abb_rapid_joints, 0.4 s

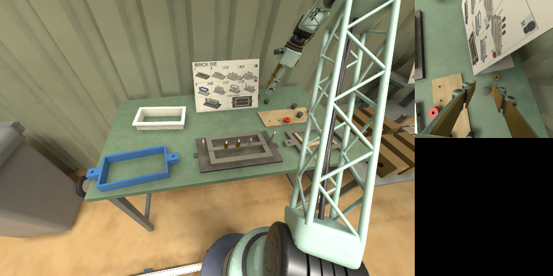R joints 29 49 69 15 68 -102, 875 -373 122, 2 26 -97, 92 -39 -8, 52. Torso joints 70. Base. Head -11 48. Camera 57 195 648, 66 -13 -74, -19 -98 0
MoveAbsJ [28.8,49.5,69.5,14.9,68.0,-101.7], vmax, fine, tool0;
g_MoveTo 52.2;
Set_torso [69.9];
Set_base [0.0,0.0,0.0];
Set_head [-11.1,47.9];

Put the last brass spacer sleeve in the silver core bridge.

MoveAbsJ [28.2,55.8,59.7,18.5,73.2,-117.3], vmax, fine, tool0;
Set_base [0.0,0.2,0.0];
